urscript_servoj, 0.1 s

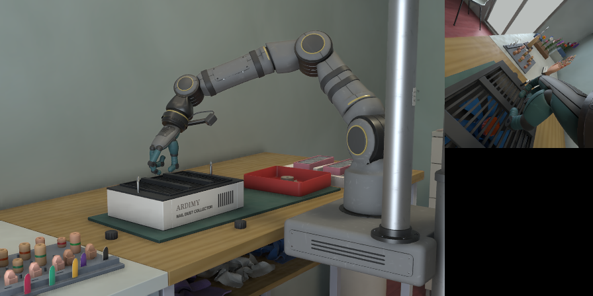R joints 23 42 55 89 2 50 -72, 474 234 106, 0 0 -100, -2 100 0, 15, tips 14 20 91, 14 59 92, 5 37 62. Torso joints 457. Base. Camera -517 1225 385, 63 -76 -15, -77 -63 -1
servoj([0.3929, 0.7243, 0.9630, 1.5500, 0.0350, 0.8805, -1.2555])
rq_move(206)
set_thumb([0.014, 0.020, 0.091])
set_index([0.014, 0.059, 0.092])
set_middle([0.005, 0.037, 0.062])
set_torso([0.457])
set_base([0.000, 0.000, 0.0000])

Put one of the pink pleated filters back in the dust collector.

servoj([0.3948, 0.7172, 0.9667, 1.5444, 0.0382, 0.8917, -1.2518])
